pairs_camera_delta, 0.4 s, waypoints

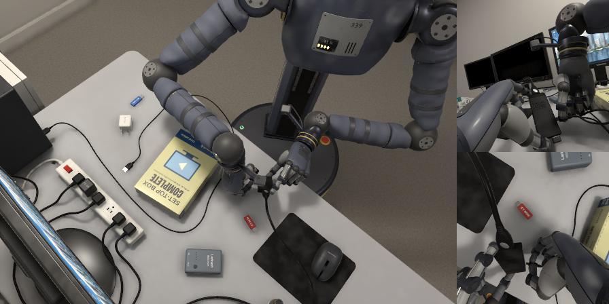R 69 76 1085, 56 -3 82, -48 79 37, 0, tips 17 37 107, 21 53 109, 7 45 62, -10 43 56, -22 42 50. L 118 84 1055, -64 73 25, -1 -33 95, 61, tips 15 5 124, 15 -97 125, 7 -45 63, -10 -43 56, -22 -42 51. Base. Camera 1028, 7 -47 -88

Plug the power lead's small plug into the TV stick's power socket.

R: position x=+1 y=-1 z=+0 rotation rx=+0.0 ry=+0.1 rz=+0.0 thumb thumb_x=+2 thumb_y=+9 thumb_z=-4 index index_x=+0 index_y=-8 index_z=-5 middle middle_x=+0 middle_y=+0 middle_z=+0 ring ring_x=+0 ring_y=+0 ring_z=+1 little little_x=+1 little_y=+0 little_z=+0 | L: position x=+0 y=+0 z=+0 rotation rx=-0.1 ry=+0.0 rz=+0.0 grip=-16 thumb thumb_x=+1 thumb_y=-33 thumb_z=+1 index index_x=+2 index_y=+32 index_z=+0 middle middle_x=+0 middle_y=+0 middle_z=+0 ring ring_x=+0 ring_y=+0 ring_z=+0 little little_x=+0 little_y=+0 little_z=+0 | base forward=+0 left=+0 turn_left=+0.0
